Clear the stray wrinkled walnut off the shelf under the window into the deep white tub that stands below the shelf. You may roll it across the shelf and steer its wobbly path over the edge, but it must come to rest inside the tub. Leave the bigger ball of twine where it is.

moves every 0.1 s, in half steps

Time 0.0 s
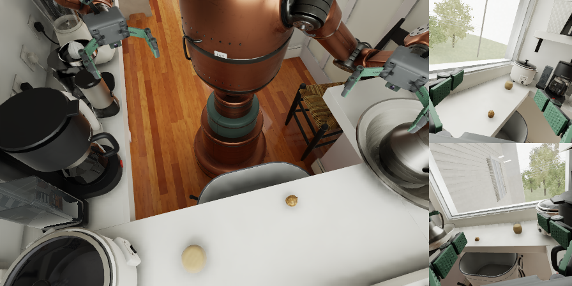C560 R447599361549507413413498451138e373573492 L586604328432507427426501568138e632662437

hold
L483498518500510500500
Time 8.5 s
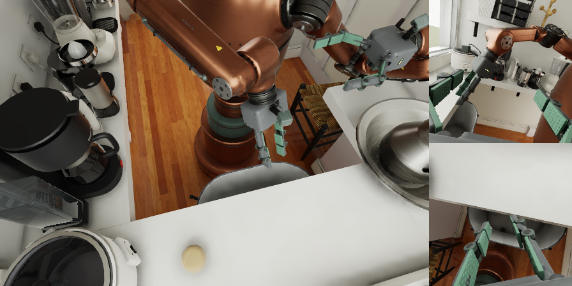C560 R537641323527590467424500435049e451561395 L567601361403507476476501597138e632663433

R495450522502500500540
R496476512500500500540
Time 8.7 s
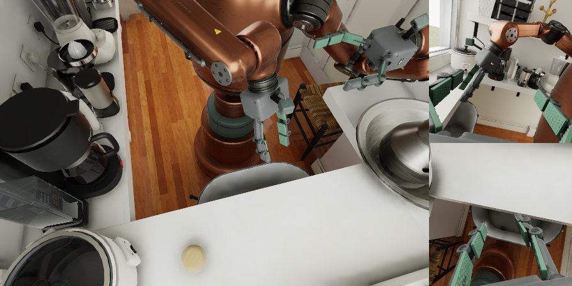C560 R537636325527591468424500435067e450556397 L567601361403507476476501597138e632663433

R499492504500498500534
hold
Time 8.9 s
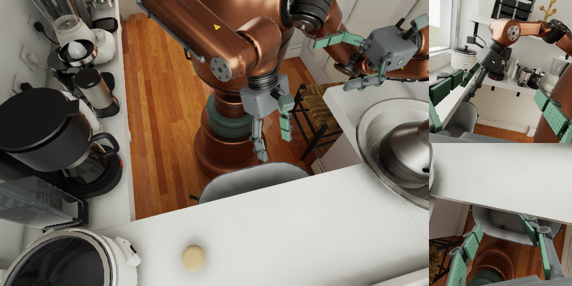C560 R537635325527591468424500435080e450556397 L567601361403507476476501597138e632663433

hold
hold
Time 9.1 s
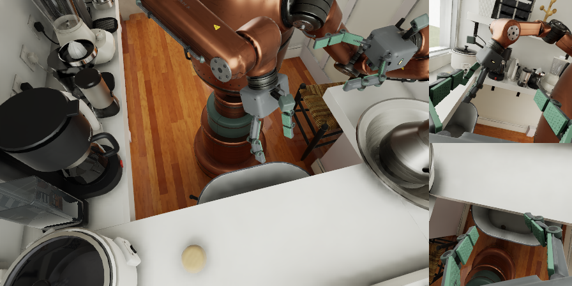C560 R537635325527591468424500435101e450556397 L567601360403507476476501597138e632663433

hold
hold
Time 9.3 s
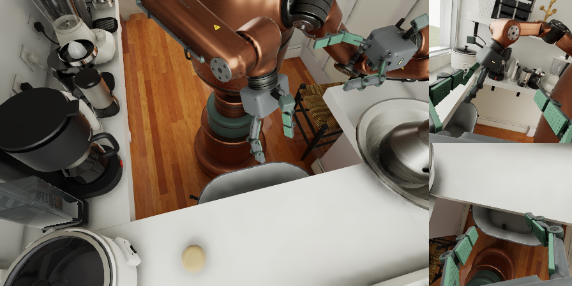C560 R537635325528591468424500435101e450556397 L567601360403507476476501597138e632663433

hold
hold
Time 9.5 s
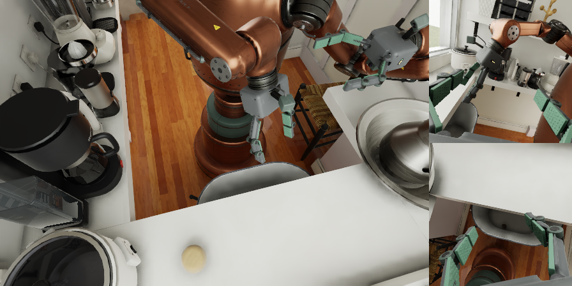C560 R537635325528591468424500435101e450556397 L567601360403507476476501597138e632663433

hold
hold
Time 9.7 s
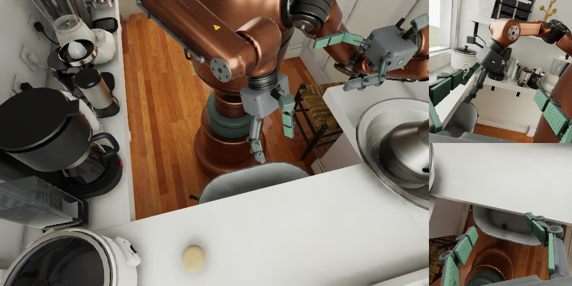C560 R537635325528591468424500435101e450556397 L567601360403507476476501597138e632663433

hold
hold
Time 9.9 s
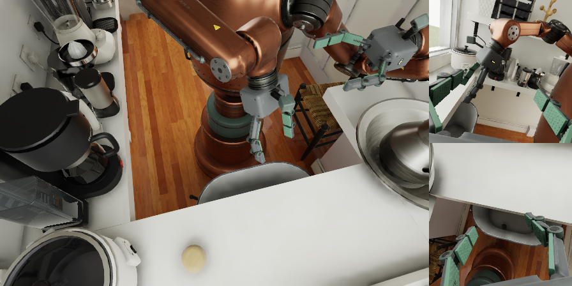C560 R537635325528591468424500435101e450556397 L567601360403507476476501597138e632663433

hold
hold
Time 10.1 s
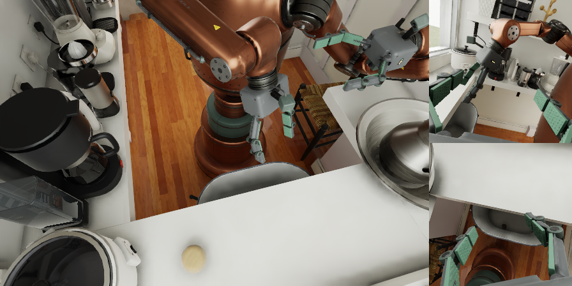C560 R537635325528591468424500435101e450556397 L567601360403507476476501597138e632663433

done
